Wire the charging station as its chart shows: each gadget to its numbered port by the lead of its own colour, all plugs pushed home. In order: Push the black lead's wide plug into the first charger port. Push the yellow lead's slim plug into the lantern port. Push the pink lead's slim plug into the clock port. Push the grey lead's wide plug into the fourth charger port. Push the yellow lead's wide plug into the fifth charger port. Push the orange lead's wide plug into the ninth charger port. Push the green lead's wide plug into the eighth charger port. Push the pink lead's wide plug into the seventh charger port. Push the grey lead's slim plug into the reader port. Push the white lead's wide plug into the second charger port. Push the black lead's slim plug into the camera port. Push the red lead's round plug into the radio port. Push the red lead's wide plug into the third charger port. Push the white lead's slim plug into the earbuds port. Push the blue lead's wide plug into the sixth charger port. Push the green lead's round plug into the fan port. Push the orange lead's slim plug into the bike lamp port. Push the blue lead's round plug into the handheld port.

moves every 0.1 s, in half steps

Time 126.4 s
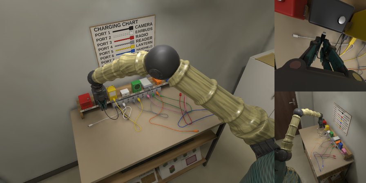C540 R431690433498600503591500542011e515574366

R490500502500502500500
R488500502
R490498504500500500500
R494498508
R498500508
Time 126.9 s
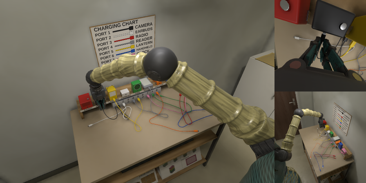C540 R429690434499600503591500541011e514577367

R496500508
R496498508
R494498512
R494500514
R492500512
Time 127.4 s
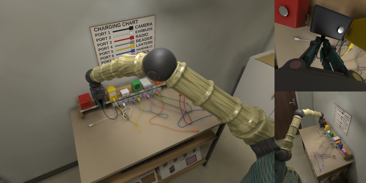C540 R428690436499600502591500541011e513578369

R492500512
R492500512
R498502500502500502500
hold
hold
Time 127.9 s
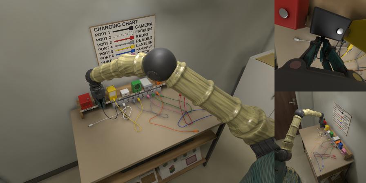C540 R428690436499600503591500540011e513578369

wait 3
R498500498
R498500496500498502500
hold
hold
R500500498500500500500
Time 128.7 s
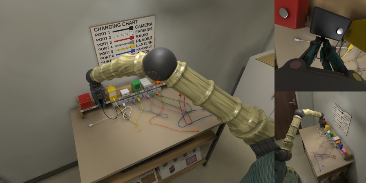C540 R428690436499600503591500540011e514578368

hold
hold
hold
R500498498
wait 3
R500500498500500500519
hold
R500496496500498500500
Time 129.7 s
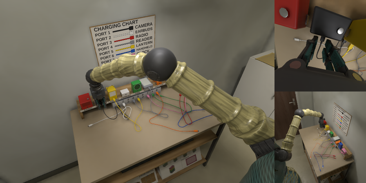C540 R428690436499600503591500541031e514578368

R502480494
R512464490500500500500
R548460481500504500500
R586468471500508500500
R613482466500510500500
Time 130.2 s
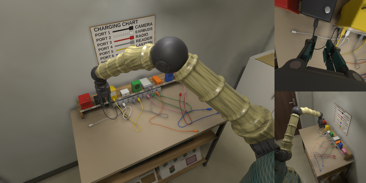C540 R441682431498600503593500538030e520567364

R622492468500512500500
R628498480500514498500
R630500496500516498500
R628500518500516498500e550456499
R626502534498518498500e546464511
